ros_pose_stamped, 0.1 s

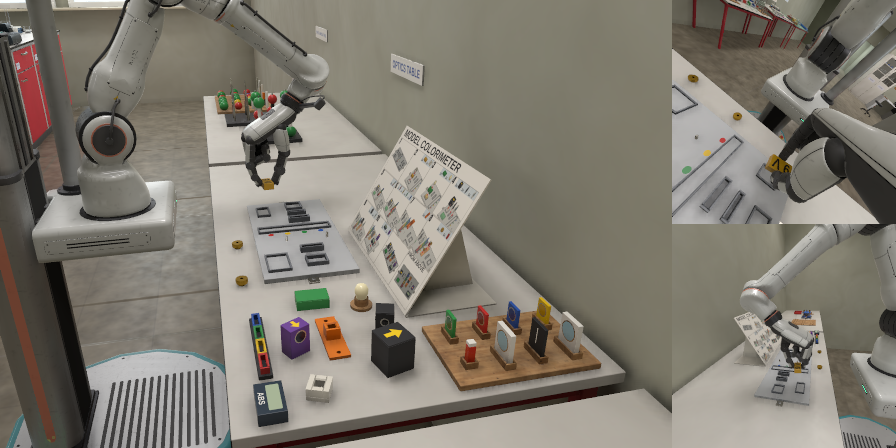R 425 77 115, -1 -2 -100, -99 -12 1, 10, tips 22 45 176, 22 88 178, 9 64 89, -14 61 79, -31 59 72. Base. Camera 280 -1331 592, 21 89 -40, 97 -23 -1
pose: {position: {x: 0.4249, y: 0.0768, z: 0.1149}, orientation: {x: 0.750, y: -0.662, z: 0.004, w: 0.013}}
gripper: {position: 0.0095}
thumb: {thumb_x: 0.0215, thumb_y: 0.0452, thumb_z: 0.1761}
index: {index_x: 0.0218, index_y: 0.0878, index_z: 0.1777}
middle: {middle_x: 0.0095, middle_y: 0.0641, middle_z: 0.0888}
ring: {ring_x: -0.0143, ring_y: 0.0609, ring_z: 0.0792}
little: {little_x: -0.0312, little_y: 0.0594, little_z: 0.0720}
base: {forward: 0.0000, left: 0.0000, turn_left: 0.000}

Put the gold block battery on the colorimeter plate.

pose: {position: {x: 0.4178, y: 0.0937, z: 0.0757}, orientation: {x: 0.713, y: -0.701, z: -0.005, w: -0.003}}
gripper: {position: 0.0000}
thumb: {thumb_x: 0.0222, thumb_y: 0.0564, thumb_z: 0.1732}
index: {index_x: 0.0240, index_y: 0.0773, index_z: 0.1750}
middle: {middle_x: 0.0094, middle_y: 0.0637, middle_z: 0.0892}
ring: {ring_x: -0.0147, ring_y: 0.0606, ring_z: 0.0792}
little: {little_x: -0.0303, little_y: 0.0589, little_z: 0.0726}
base: {forward: 0.0000, left: -0.0001, turn_left: 0.000}
